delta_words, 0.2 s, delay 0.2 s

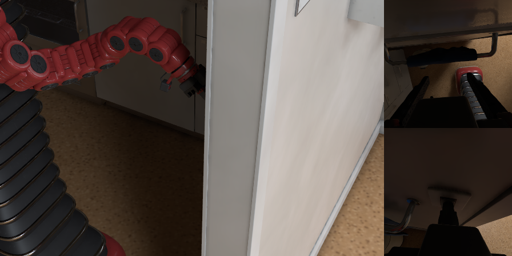R 93 1018 1271, 67 68 -30, -41 0 -91, 0. L 169 938 1545, 0 100 0, -48 0 -88, 80. Camera 2184, 0 64 77, 100 -1 0

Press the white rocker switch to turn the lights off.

R left 21 up 7 away 12 tipaway 0 open 40 L right 1 down 1 near 1 tipaway 0
